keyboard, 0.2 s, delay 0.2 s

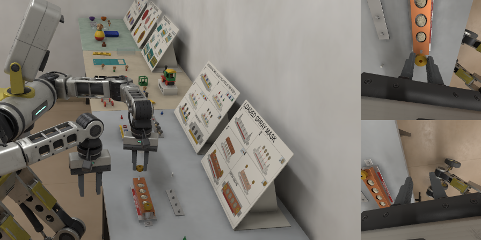R -208 742 1094, 0 100 0, -94 0 -33, 36. L -79 773 1301, 0 100 0, -100 0 0, 24. Base. Camera 864, 3 41 91, 100 -7 0

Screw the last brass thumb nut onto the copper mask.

L> f10 x24
